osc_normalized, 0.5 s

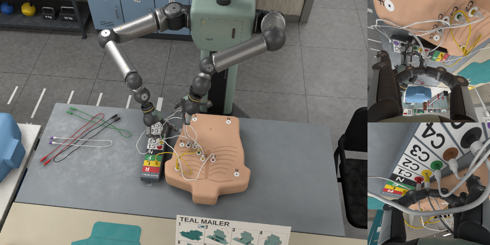R 576 -247 85, 36 38 -85, -72 69 0, 0, tips 0 -11 129, 23 78 145, 0 7 132, -23 77 145. L 580 -133 242, 12 -33 -94, 97 26 4, 0, tips 0 2 128, 23 -87 142, 0 -13 129, -23 -77 146. Base. Camera 1559 21 1571, -59 -9 -81, -13 99 -2

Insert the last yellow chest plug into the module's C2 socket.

[-0.002, -0.010, -0.071, 0.000, 0.000, 0.000, 1.00, 0.000, 0.046, -0.050, 0.000, -0.005, 0.006, 0.000, -0.056, -0.088, 0.000, -0.007, 0.010, 0.000, 0.000, 0.000, 0.000, 0.000, 0.000, 1.00, 0.000, 0.000, 0.000, 0.000, 0.000, 0.000, 0.000, 0.000, 0.000, 0.000, 0.000, 0.000, 0.000, 0.000, 0.000]
